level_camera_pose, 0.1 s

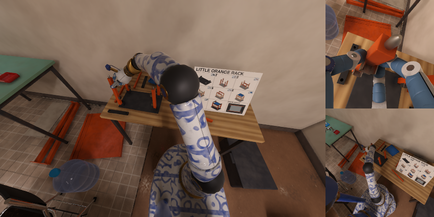R -293 449 512, -75 65 13, 25 10 96, 9, tips 0 -28 145, 5 1 146, -4 1 146. Base. Camera 1445, 0 81 58, 100 0 0
R427612378425565513525510596009t500500500i500500500m500500500 B500500500

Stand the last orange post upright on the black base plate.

R420613385423562515519500598030t500528486i466482466m535481465
